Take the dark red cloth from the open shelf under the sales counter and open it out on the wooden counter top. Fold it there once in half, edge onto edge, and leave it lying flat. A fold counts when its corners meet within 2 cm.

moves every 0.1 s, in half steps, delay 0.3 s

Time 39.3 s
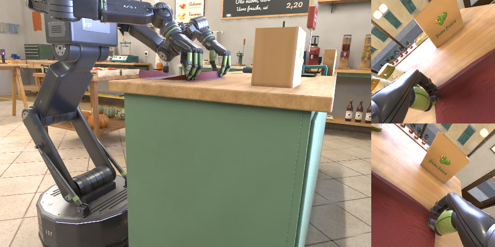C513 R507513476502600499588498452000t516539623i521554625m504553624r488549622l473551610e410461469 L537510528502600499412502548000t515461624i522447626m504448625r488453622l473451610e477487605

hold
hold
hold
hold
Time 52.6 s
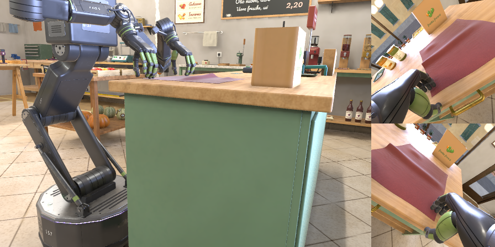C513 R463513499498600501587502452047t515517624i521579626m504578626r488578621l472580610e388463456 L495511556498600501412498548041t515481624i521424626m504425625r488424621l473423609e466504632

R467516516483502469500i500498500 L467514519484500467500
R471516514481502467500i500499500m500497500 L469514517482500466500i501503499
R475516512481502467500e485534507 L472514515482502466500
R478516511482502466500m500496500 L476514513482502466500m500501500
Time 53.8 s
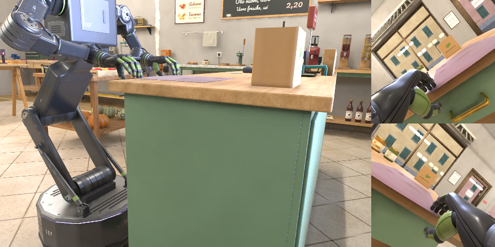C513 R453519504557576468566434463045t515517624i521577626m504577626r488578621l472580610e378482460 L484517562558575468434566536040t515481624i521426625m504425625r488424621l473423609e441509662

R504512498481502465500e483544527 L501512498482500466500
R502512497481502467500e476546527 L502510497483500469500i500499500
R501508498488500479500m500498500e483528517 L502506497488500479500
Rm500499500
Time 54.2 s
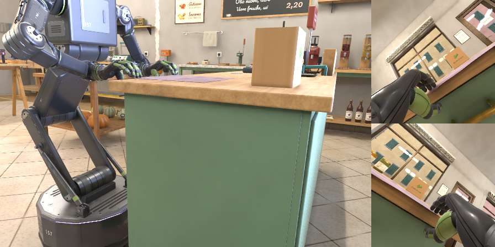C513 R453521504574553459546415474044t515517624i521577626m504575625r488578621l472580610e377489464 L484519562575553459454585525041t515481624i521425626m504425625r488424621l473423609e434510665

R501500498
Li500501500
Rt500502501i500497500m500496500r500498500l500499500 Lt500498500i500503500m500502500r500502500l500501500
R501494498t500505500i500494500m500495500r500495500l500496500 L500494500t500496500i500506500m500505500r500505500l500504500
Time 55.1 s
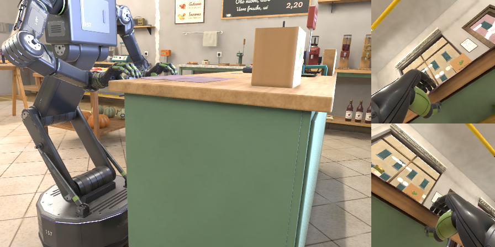C513 R454521503580540456535409481037t515520624i521572626m504572625r488574621l472577610e374494467 L485518561580540456464591519034t515478624i521429626m504428625r488428621l472426609e433511664

R497492500t500504500i500494500m500495500r500496500l500495500 L499494502t500496500i500506500m500505500r500505500l500505500
R499492502t500504500i500494500m500495500r500496500l500495500 L499492502t500496500i500506500m500505500l500505500
R499492502t500504500i500493500m500495500r500496500l500495500 L499492502t500496500i500507500m500505500r500505500l500506500
R499494502t500505500i500493500m500495500r500496500l500494500 L497492500t500496500i500507499m500505500r500505500l500506500
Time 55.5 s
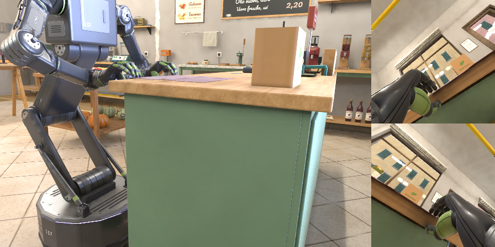C513 R454519503580540456536409481026t515525624i521565626m504567625r488569621l472572610e374494467 L485517561580541456464591519024t515475624i521436626m504434625r488433621l472430609e433511664

R497494500i500493499m500495500r500496500l500494500 L500492500t500496500i500507499m500505500l500506500
R498492499t500505500i500492499m500495500r500496500l500494500 L501492498t500496500i500506500m500505500r500505500l500506500
R500492500t500505500i500492499m500495500r500496500l500494500 Lt500496500i500505500m500505500r500505500l500506500
R503494500t500505500i500493499m500495500r500496500l501494500 L500496500t500496500i500505499m500505500r500505500l500506500
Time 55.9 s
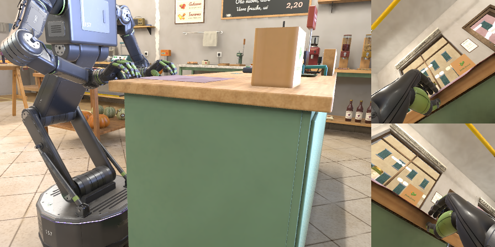C513 R454518503580540456535409481015t515530624i521559626m504561625r488564621l472566610e374493467 L485515561580541456464591519013t515470624i521444626m504440625r488439621l472437610e433510664

R501496498t500505500i500493499m500495500r500495500l501494500 Lt500495500i500505498m500505500r500505500l501506500
R500498500t500506500m500495500r500495500l500494500 Lt500494500m500506500r500505500l501506500
Rt500507499i499497499m500494499r500495500l500494500 Lt500493500m500506500r500505500
Rt500504499i499496499m500496499r500494500l500494499 Lt500492499i500501500m500505499r500505500
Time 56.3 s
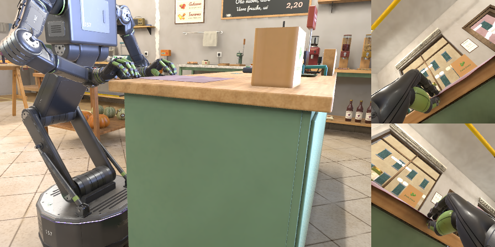C513 R454516503580540456535408481004t515535625i522553626m504555626r488559621l472558610e374493466 L485514561580540456464591519004t515467625i521449626m504446626r488445622l472445610e433510664

Rt500510497i499492497m500496498r500492500 Lt500493498i499502499m500502499
Rt501515495i499489496m500495497 Lt500487496i499507498m501504498
Rt502519494i498487495m500494497 Lt501482494i498511496m501505498
Lt501481493i499512495m501506497
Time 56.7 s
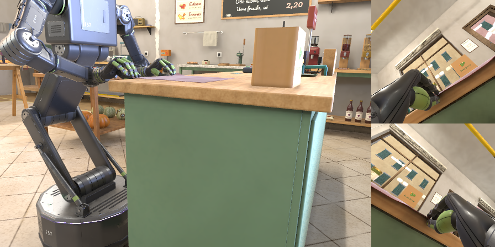C513 R454516503580540456535408481001t515536626i522552626m504552627r488554622l472552610e374493466 L485514561580540456464591519001t515466626i522449626m504451626r488450622l473450610e433510664

Li499512496
R500498500503500507500 L503494500504500505500
R497482500509500519500 L504478498510500517500
R496468502517500529500 L504464498515500528500
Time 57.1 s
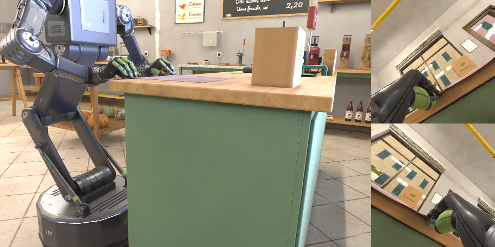C513 R454516503580540456535408481000t515538625i522552626m503552626r488547622l472549609e374493466 L485514561580540456465592519000t515464625i521448626m504452626r488453622l473451610e433510664

R498460503518500530500e502470480 L502458497515500530500
R500460503517498531500e509468480 L505456496515500530500t501482494
R504460501517498531500e512466479 L509458494517498531500
R508462496517498531500e514464483 L513460492519500533500
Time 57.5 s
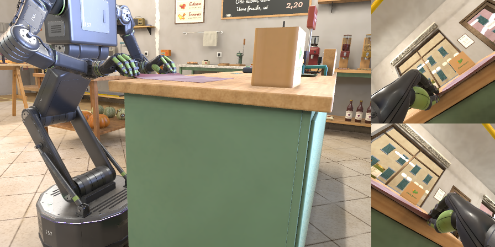C513 R454513504575552458545414475000t515538625i521551626m503552626r488547621l472549609e373490464 L485511561575552459454585525000t515463625i522448626m505453625r488453622l473451610e434510665

R512462494517500531500e523460484 L516462491517500531500
R516462491517498531500 L517464490517500531500
R517462493517498531500 L518464488517500531500
R519464491516500533500 L521462488517500531500
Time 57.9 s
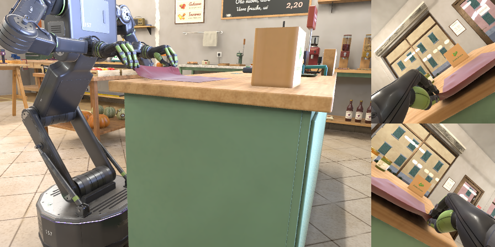C513 R455505503561572466563431465000t515539625i521551626m503551626r488547621l472549609e375483460 L486503560561572467436569534000t515462625i522448626m505453625r488453622l473451610e442511658

R522464489516500533500 L524462487519500533500e570476417
R529462486517498531500 L531462483519500533500e570466414
R538460480517498531500 L540460477517500531500e565458414
R547458474517500531500 L548458473517500531500
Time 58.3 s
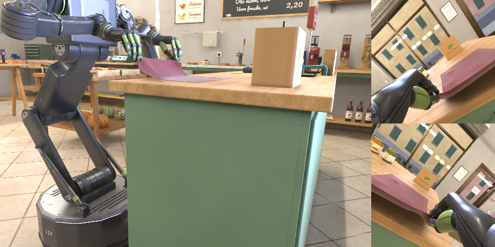C513 R458498501542588477577452457000t515539625i521551626m503551626r488547621l472549609e381474457 L490496558542588477423548541000t515462625i522448626m505454625r488453622l473451610e455510643

R555454470517500531500 L556454468517500531500
R549460476515498528500 L551460472513500526500
R525476488510498514500 L526476487508500513500
L506492499
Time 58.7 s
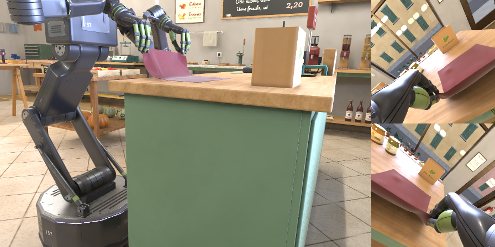C513 R465491498523596487584474453000t515539625i521551626m503551626r488547621l472549609e387464456 L496489555523597488415526546000t515462625i522448626m505454625r488453622l473451610e469501624

L496498502498500499500
R496498502
hold
hold
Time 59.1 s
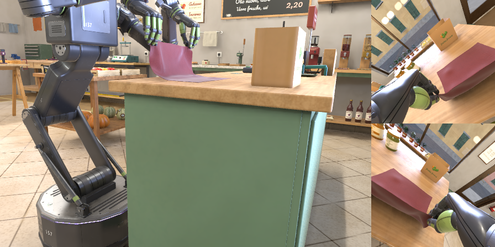C513 R472485494508600496587491452000t515539625i521551626m503551626r488547621l472549609e392460457 L504483550508600497413508548000t515462625i522448626m505454625r488453622l473451610e475493615

R502500501 L500500503
L500498503
hold
L499498502
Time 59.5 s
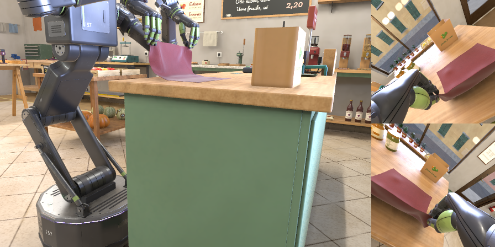C513 R472485494508600496587491452000t515539625i521551626m503551626r488547621l472549609e392460457 L504483550508600496413509548000t515462625i522448626m505454625r488453622l473451610e475494615

hold
R500500500 L500500500
R522508486502500504500 L525508488502500504500
R551518469504502508500 L557518474504500508500
R569524458506502509500e531496515 L577524463506500509500
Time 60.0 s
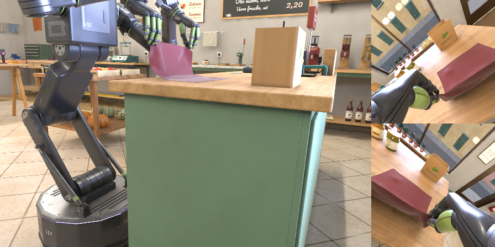C513 R472485494508600496587491452000t515539625i521551626m503551626r488547621l472549609e392460457 L504483550508600496413509548000t515462625i522448626m505454625r488453622l473451610e474494616

R573524456506502509500 L581526461506502509500
R570522456506500509500 L577526463506502509500
R565524460506500509500 L573526466504502508500
R561528462504502508500 L566530468503500507500
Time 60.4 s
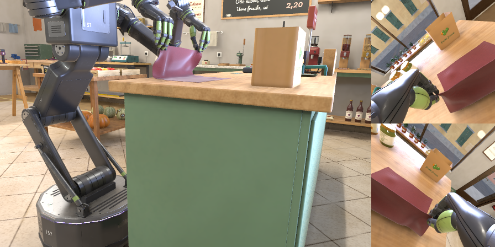C513 R483490487502600499587498451000t515539625i521551626m503551626r488547621l472549609e396460459 L516487544502600499412502548000t515462625i522448626m505455624r488453622l473451610e476491612

R555530463503502507500 L563534473504500505500
R547534467504500505500 L556536476504500505500
R542536471504500505500 L548538480504500505500
R537538472502502504500 L541540483502500504500
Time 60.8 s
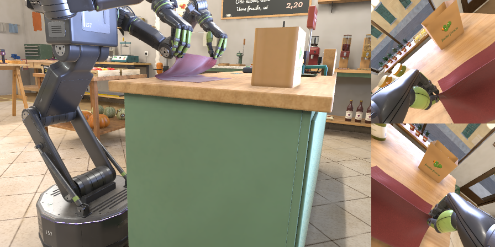C513 R497496478495600503587506450000t515539625i521551626m503551626r488547621l472549609e405460464 L531494536495600503413494549000t515462625i522448626m505456624r488453622l473451610e479484605

R533540474502502504500 L538540488503500502500
R529540476502500504500 L535540488503500502500
R528540478502500504500t501516494 L534538490503500502500
R517526483 L522526496502500501500
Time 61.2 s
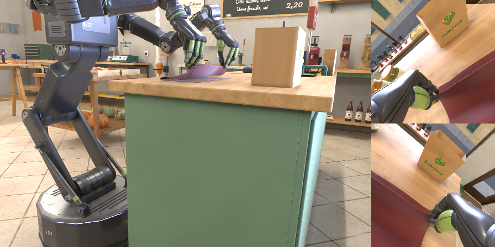C513 R505503473491599506586511451000t515539625i521551626m503551626r488547621l472549609e413461471 L540501532490599505414489549000t515462625i522448626m505456624r488453622l473451610e480479598

R504510491
hold
L500498507
hold
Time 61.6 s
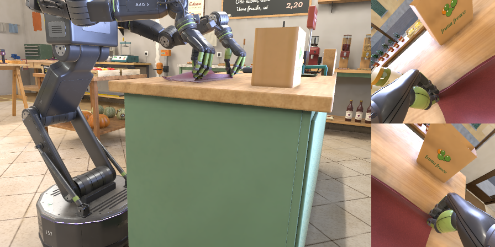C513 R512512469488599508586514451000t516539625i521551626m503551626r488547621l472549609e419462477 L547509528488599507414486549000t515462625i522448626m505456624r488453622l473451610e480473592

hold
hold
R496498495t501515495i499489496m501496498r500501500l500501501 L501498506t501484494i498510496m500500499r500499500l499499500
R497498493t500506497i500499499m501503499r499508501l499507501 L504498505t501493497i498502499m499493501r499493501l498493501
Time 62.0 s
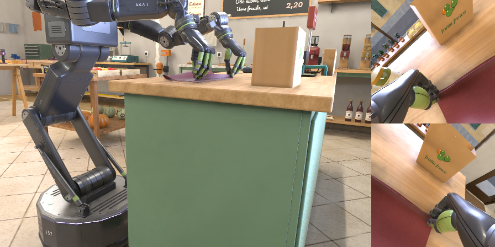C513 R512512469488599507586514451000t516538625i521551626m503551626r488547621l472549609e419462478 L547509528488599507414486549000t515462625i522448626m505456624r488453622l473451610e480473592

R500498493t500494499i500510500m501512500r500513501l499513501 L505498503t500506499i499491500m499487502r500487500l498486501
R500498493t499488500i499514500m500514500r500516500l500520500 L505498503t500513500i499486500m499477504r500484500l500485500
R503496495496500492500t499487500i499517499m500514500r501511499l501514500 L504496501496500492500t499516501i500484500m500481501r501489499l501486499
R508496496491500484500t499491500i500511499r500508499l501508499 L501496498490500486500t500509500i500491499m500489499r500491500l501492499
R509498494488502482500t500497500m500503500r500506500l501503499e486506488 L503498500488500482500t500503500l501495499
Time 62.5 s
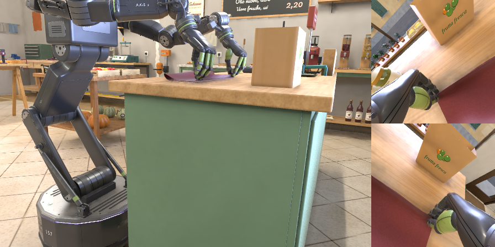C513 R512512468488599507586514451000t516538624i522553626m504554625r487553622l472555610e419462478 L548510528488599507414486549000t516460624i521446626m504450624r487447622l471445610e480472591

R510498492488502479500 L507498497488500479500i500501499r500496500
R513496492488500479500l500501500 L508498496489500480500
R511498491491500481500i500499500 L510498497491500481500
R511496491491500484500 L510494497490500483500
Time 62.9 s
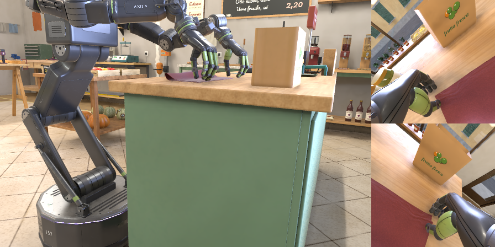C513 R514512466497600502586504450027t515526624i521568625m504568625r488566621l472569609e417463476 L550509528497600502413496549026t515474624i521432625m504432625r488434622l472431609e479477595

R506490492492500487500 L506490499492500487500
R496466499494500491500 L498466506494500491500
R480442508 L485444514
R450436523502500501500 L459438527502500501500
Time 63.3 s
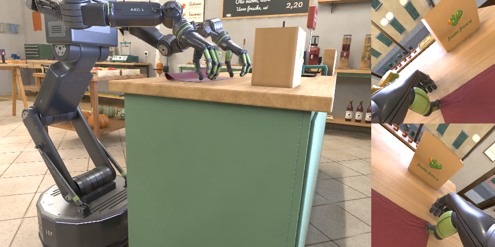C513 R518512464510599494586488450026t515526624i521567625m504567626r488568622l472570609e414466474 L553509526511599494414512549026t515474624i521433625m504432625r488432621l473430609e478483599

R421446540504500508500 L435446540504500508500e505508535
R406456547505500511500 L421452550505500511500
R405458546505498511500e450486463 L417458556505500511500
R404466543504498508500e451486466 L414464560506498509500
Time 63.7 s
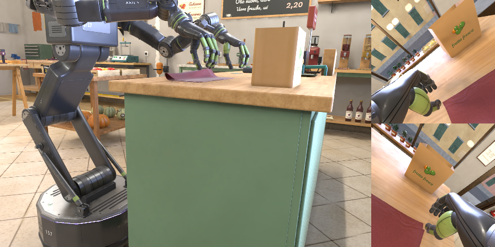C513 R514502466514599492586484451026t515526624i521567625m504567626r488568622l472570609e410464469 L550500529514599492414516549026t515474624i521433625m504432625r488432621l473430609e478484603

R405468541504498508500e455484471 L413466561504498508500
R406468540503498507500 L412466563503498507500
R412470536503498507500 L418470562503498507500
R442484523 L448480539
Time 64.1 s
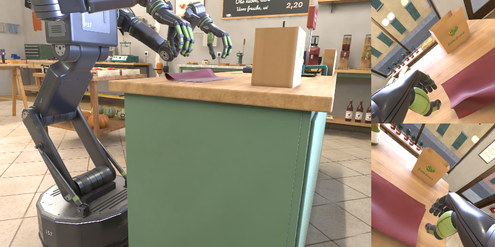C513 R494494475509600495586490451026t515526624i521567625m504567626r488568622l472570609e398461460 L532492541508600495413510549026t515474624i521433625m504432625r488432621l473430609e478489612

R479494510 L480492515
hold
hold
hold
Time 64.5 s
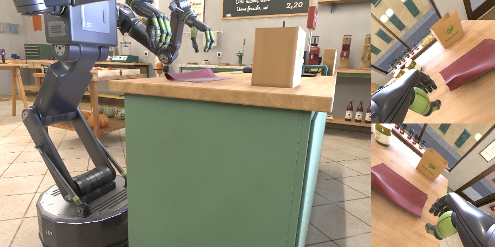C513 R478488482506600497587493451026t515526624i521567625m504567626r488568622l472570609e390459456 L517486552506600497412507548026t515474624i521433625m504432625r488432621l473430609e476492619

hold
R495496504 L496496502
R495494504 L496496502
L496496502
